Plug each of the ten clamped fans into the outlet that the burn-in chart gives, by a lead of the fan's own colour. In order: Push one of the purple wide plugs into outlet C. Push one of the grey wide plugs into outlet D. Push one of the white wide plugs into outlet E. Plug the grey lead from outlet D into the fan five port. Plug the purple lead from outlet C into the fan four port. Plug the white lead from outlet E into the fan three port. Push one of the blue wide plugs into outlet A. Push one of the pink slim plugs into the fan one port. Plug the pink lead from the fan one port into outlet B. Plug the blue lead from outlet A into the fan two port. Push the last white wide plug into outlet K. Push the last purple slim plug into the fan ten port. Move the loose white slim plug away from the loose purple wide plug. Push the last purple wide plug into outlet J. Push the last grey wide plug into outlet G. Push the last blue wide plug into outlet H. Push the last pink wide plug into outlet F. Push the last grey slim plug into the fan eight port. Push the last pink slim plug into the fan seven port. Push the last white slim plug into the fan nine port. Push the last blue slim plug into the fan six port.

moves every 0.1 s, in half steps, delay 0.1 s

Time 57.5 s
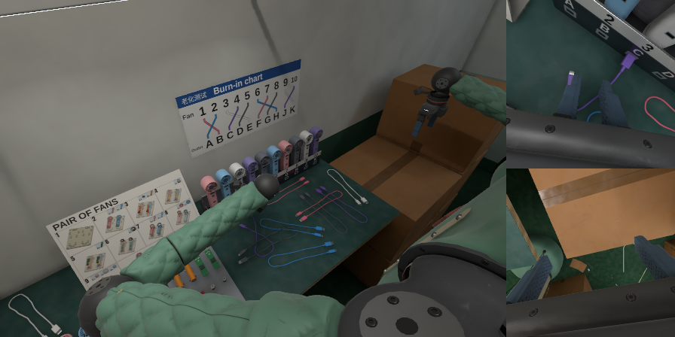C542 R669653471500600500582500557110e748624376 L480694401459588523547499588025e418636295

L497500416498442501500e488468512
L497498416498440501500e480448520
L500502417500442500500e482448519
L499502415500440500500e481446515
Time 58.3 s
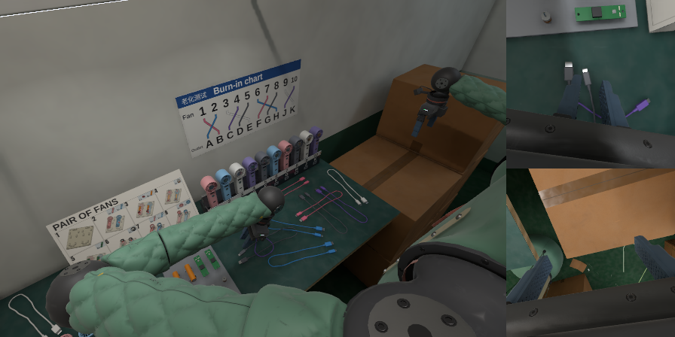C542 R669653471500600500582500557110e748624376 L479696367456588484464499593025e410617296

L501528464499476498500e499476516
L500526485500490500500e504484523
L499514494e503492516
hold
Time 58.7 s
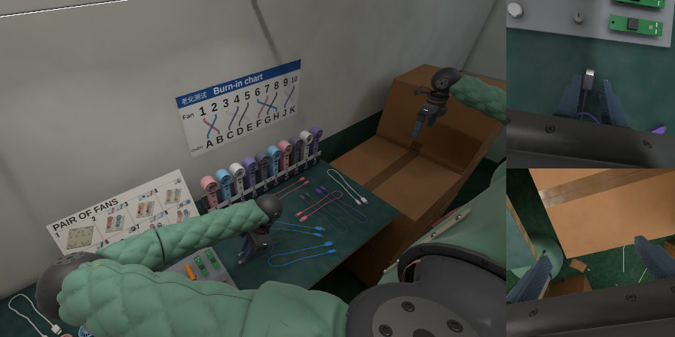C542 R669653472500600500582500557110e748624376 L479701362458588479454499589025e409613298

hold
hold
L501514497
L503530497
L503536497
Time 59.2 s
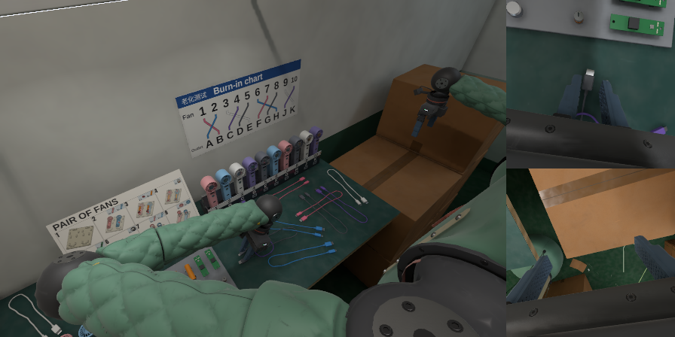C542 R669653471500600500582500557110e748624376 L479703362458588479454499589025e410614299

L501532497
L501522497499498498500
L499508498500498500475
L499500498500500500500
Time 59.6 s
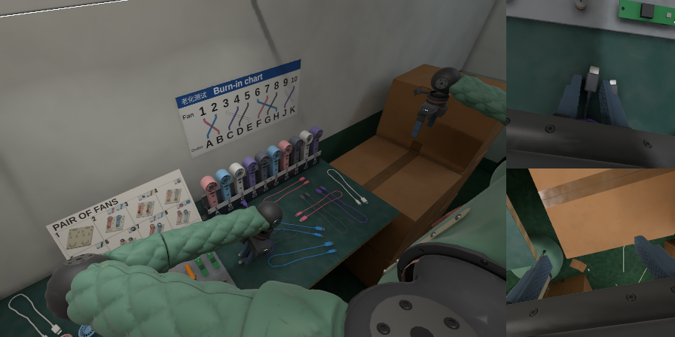C542 R669653471500600500582500557110e748624376 L480709362459588478453500588025e411617299

hold
hold
L498494496
L498476496
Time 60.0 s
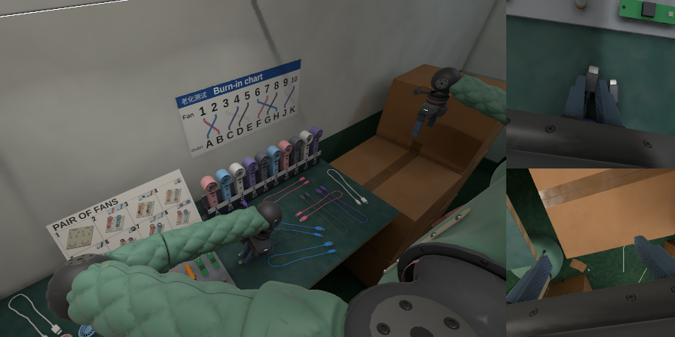C542 R669653471500600500582500557110e748624376 L480710362459588478453500588015e411617299

L492456497500504500500
L460450499500518500500
L425456499500534500500
L406472505500546500500
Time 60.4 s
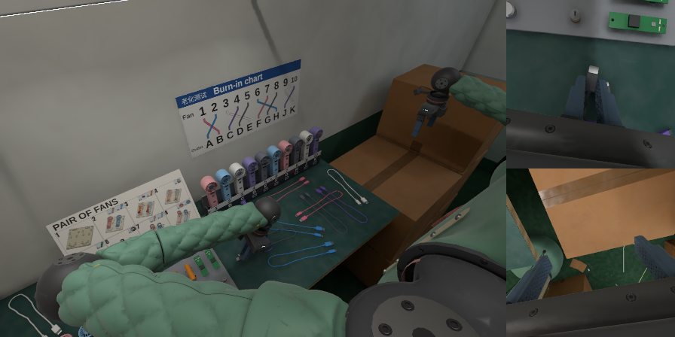C542 R669653472500600500582500557110e747624376 L474701362457588482461500592015e406608293

L415486517500554500500
L468494550501558502500
L525496583501560502500e512480565
L561496600500558500500e527488598
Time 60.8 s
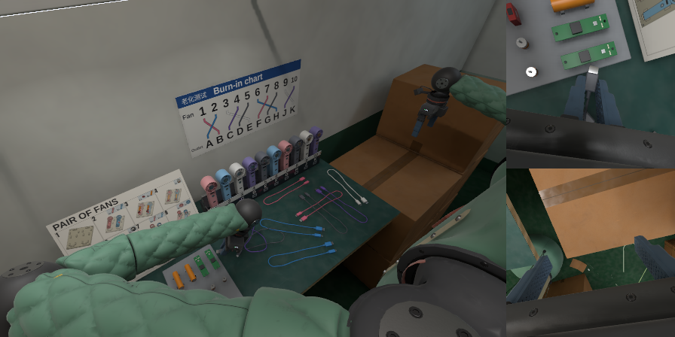C542 R669653471500600500582500557110e748624376 L462699370453588501502500600015e404600294

L573496603502556499500e531490598
L577496601502556499500e535492596
L574496596502554499500e537492591
L571496593502550499500e538494584
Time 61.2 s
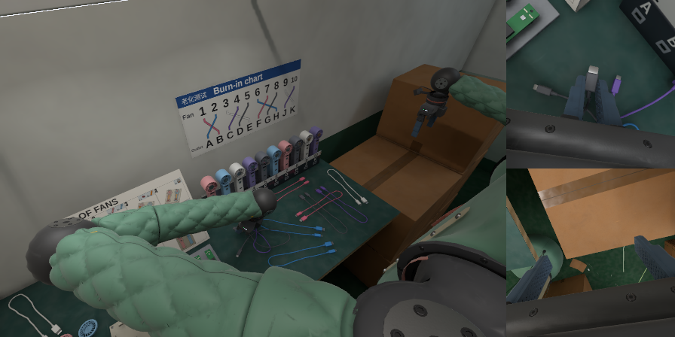C542 R669653472500600499582500557110e748624376 L478699393457588519542501591015e411597313

L571496593501550497500e543490584
L563500590499546498500
L555504587502544499500
L542508582502538499500
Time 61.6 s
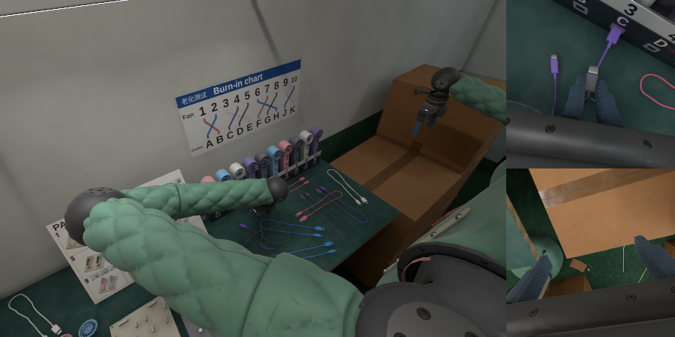C542 R669653471500600500582500557110e748624376 L492699413467588533572501570015e420595329

L523514571502528499500
L501520556502516499500
L484522538
L484514518
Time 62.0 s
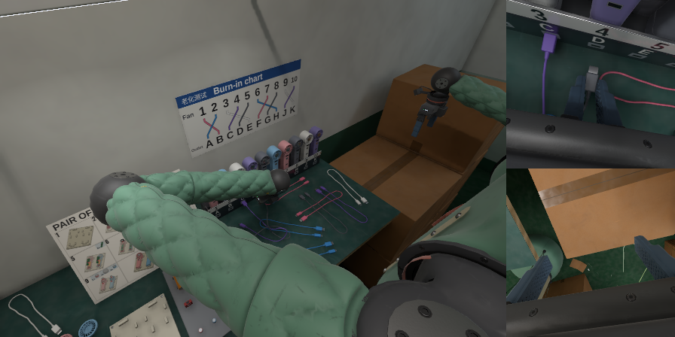C542 R669653472500600500582500557110e748624376 L496703428473588539583500556015e424596335

L495502502500500500500
hold
hold
hold
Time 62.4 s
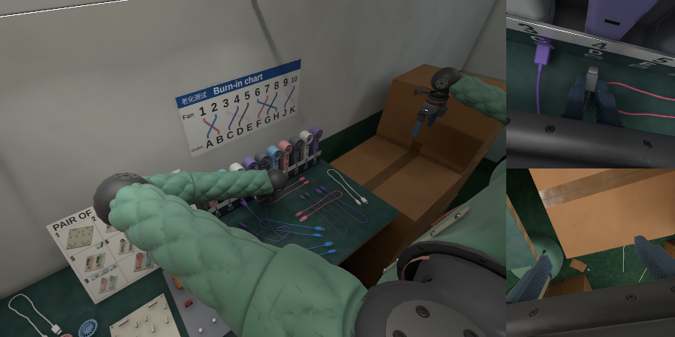C542 R669653471500600500582500557110e748624375 L495704429474588539583500556015e424596335

hold
hold
hold
hold
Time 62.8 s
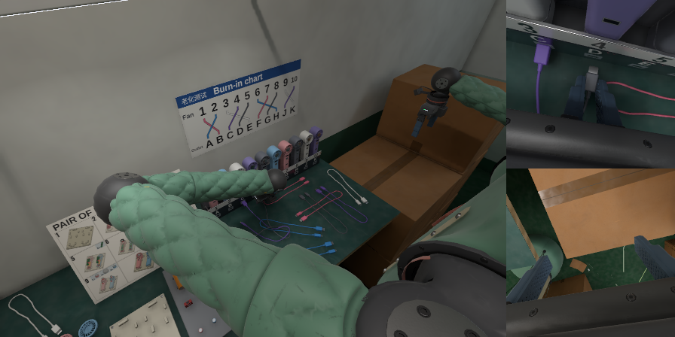C542 R669653471500600500582500557110e748624375 L495705429474588539583500556015e424596335

hold
L499496498
hold
hold
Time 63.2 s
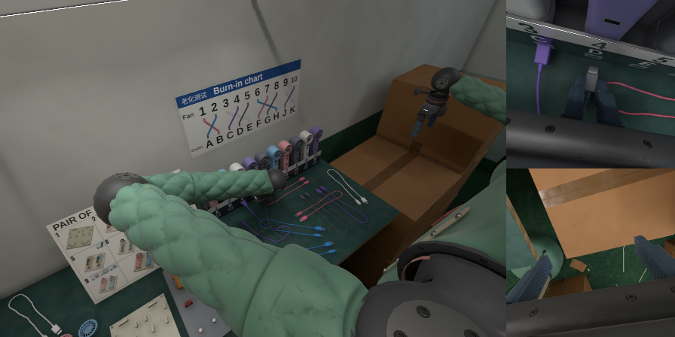C542 R669653471500600500582500557110e748624375 L495704429474588539583500556015e424596335

hold
hold
hold
hold
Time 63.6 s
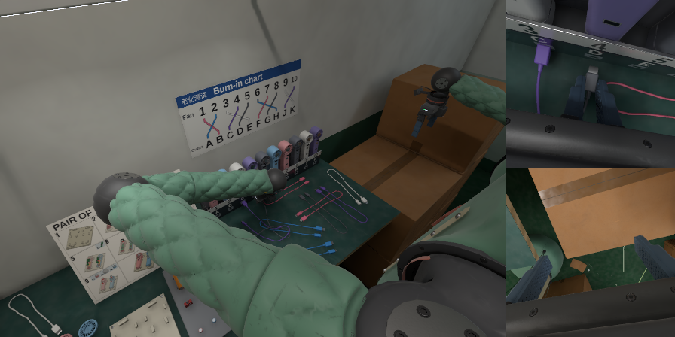C542 R669653471500600500582500557110e748624376 L495704429474588539583500556015e424596335

hold
L494498501
L488498503
L487498506
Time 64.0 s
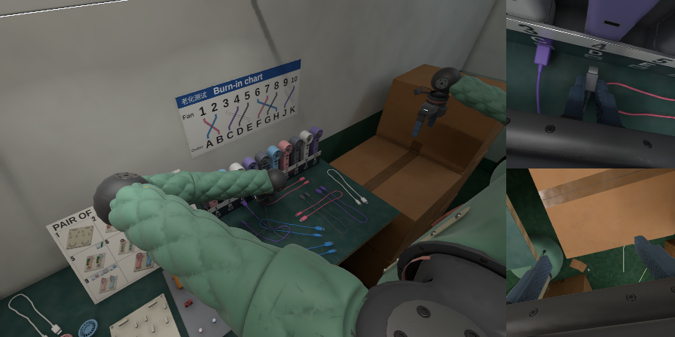C542 R669653471500600500582500557110e748624376 L494705430474588539583500556015e424596335

L490496507
L491496509
L492496510
L491496513
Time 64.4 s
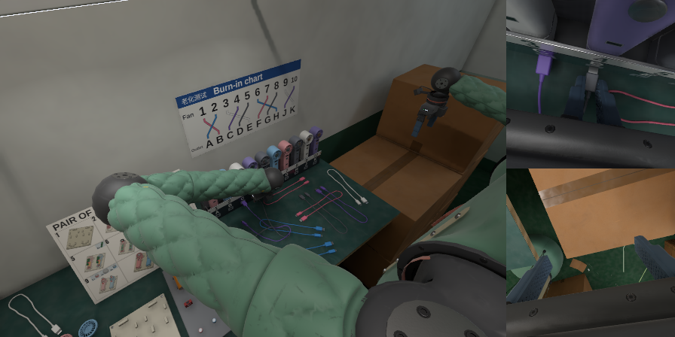C542 R669653471500600500582500557110e748624375 L492704432474588539583500556015e424596335

L488498517
L489498514
hold
L498498501
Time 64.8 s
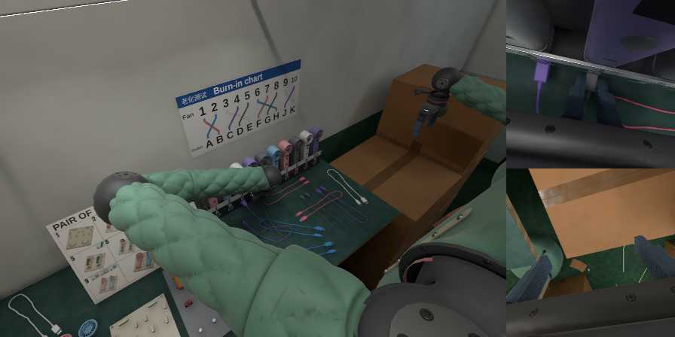C542 R669653471500600500582500557110e748624376 L491704433474589538583500556015e424596335

L500498496
L502498495
hold
hold
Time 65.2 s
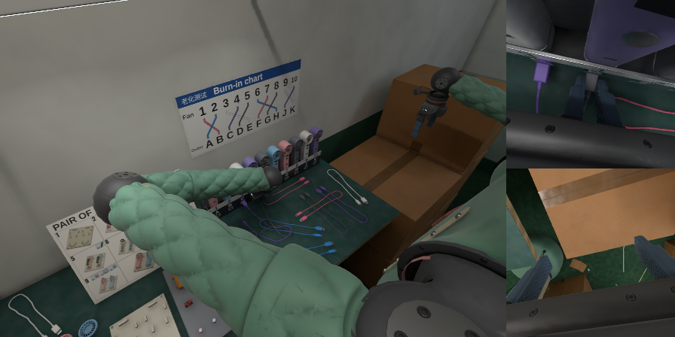C542 R669653472500600500582500557110e748624376 L491705433473588539583500556015e424596335

hold
hold
hold
hold
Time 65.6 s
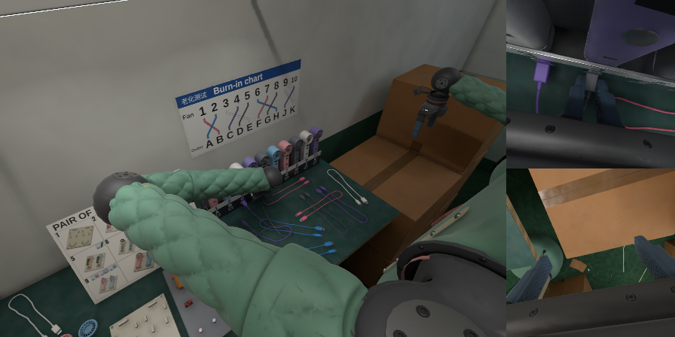C542 R669653471500600500582500557110e748624375 L491705433473588539583500556015e424596335

hold
hold
hold
hold
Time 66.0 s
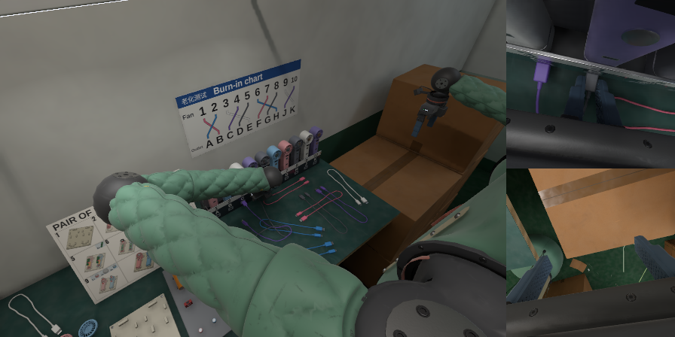C542 R669653471500600500582500557110e748624375 L491705433473588539583500556015e424596335

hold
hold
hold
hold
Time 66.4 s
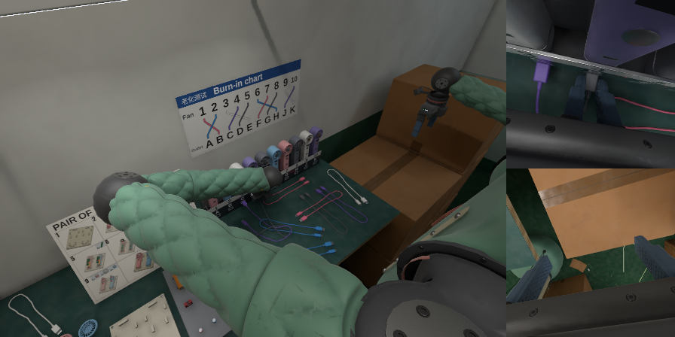C542 R669653471500600500582500557110e748624375 L491705433473588539583500556015e424596335

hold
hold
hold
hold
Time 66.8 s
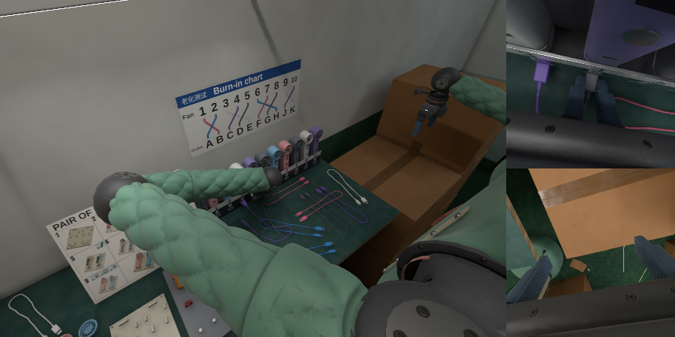C542 R669653471500600500582500557110e748624375 L491705433473588539583500556015e424596335

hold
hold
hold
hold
